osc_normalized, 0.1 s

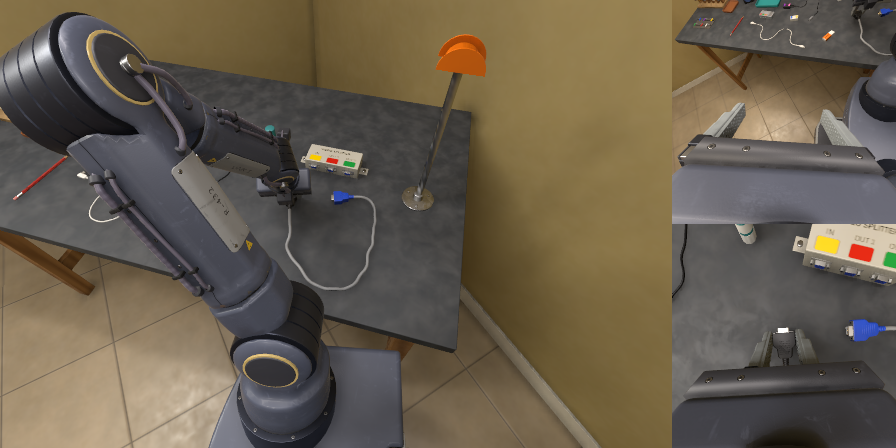R 124 -575 39, 6 -43 -90, -99 -14 0, 33. L 345 23 300, 23 -70 -68, -97 -7 -25, 110. Camera -24 -72 648, 4 -57 -82, -100 -7 0

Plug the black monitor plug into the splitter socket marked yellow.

[-0.045, -0.076, -0.005, 0.000, 0.000, -0.108, 1.00, 0.000, -0.002, 0.000, 0.000, 0.000, 0.000, -1.00]
